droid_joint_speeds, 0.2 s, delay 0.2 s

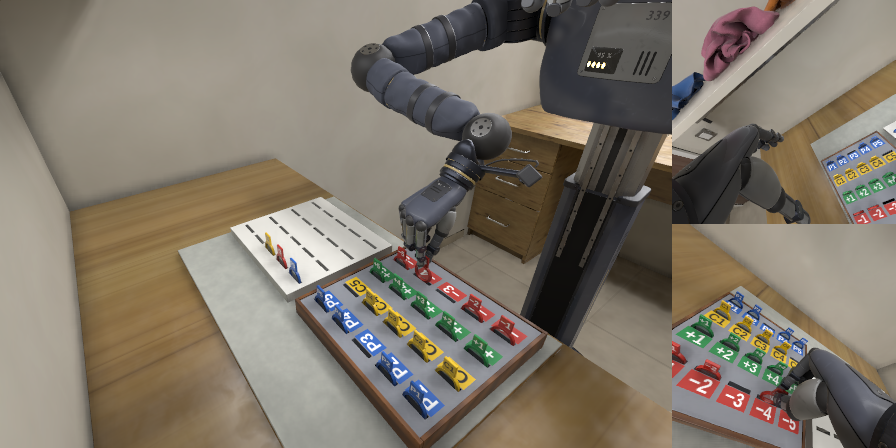R joints 72 30 -100 113 27 -86 103, 502 -79 949, 6 -1 -100, 98 -18 6, 0, tips 15 39 124, 17 53 126, 6 45 64, -10 42 57, -21 41 53. L joints 102 25 -66 90 67 -102 58, 580 82 1328, 0 0 -100, -100 0 0, 96, tips 15 12 123, 21 -106 124, 4 -106 125, -13 -107 122, -28 -104 102. Torso joints 800. Base. Camera 917 211 1325, -52 -67 -53, -78 63 -3

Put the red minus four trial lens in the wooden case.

[-0.04, -0.01, -0.02, -0.03, -0.05, 0.03, 0.01, 1.00, 0.000, 0.000, 0.000, 0.000, 0.000, 0.000, 0.000, 0.000, 0.000, 0.000, 0.000, 0.000, 0.000, 0.000, 0.000, 0.00, -0.01, 0.00, 0.00, 0.00, 0.00, 0.00, 0.00, 0.000, 0.000, 0.000, 0.000, 0.000, 0.000, 0.000, 0.000, 0.000, 0.000, 0.000, 0.000, 0.000, 0.000, 0.000, 0.000, 0.000, 0.000, 0.00]
